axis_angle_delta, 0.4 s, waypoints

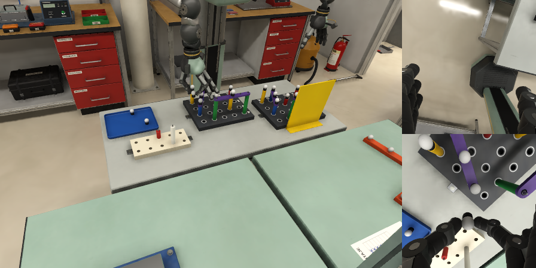R 478 -459 1007, 6 4 -100, 78 62 7, 15, tips 0 -19 145, 23 91 138, 0 14 146, -23 82 143. L 414 317 1052, 0 0 -100, 0 -100 0, 126, tips 0 76 145, 23 -74 147, 0 -74 147, -23 -74 147. Base. Camera 1234 -916 1540, -63 42 -65, 52 85 4

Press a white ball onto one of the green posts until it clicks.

right position: 4.3 6.9 2.2; rotation: 0.08 0.01 -1.00 7.0; gripper: 0.0; thumb: 0.0 0.6 -0.2; index: 0.0 0.0 0.0; middle: 0.0 -0.9 -0.3; ring: 0.0 0.0 0.0
left position: 0.0 0.0 0.0; rotation: -0.99 -0.15 0.05 0.1
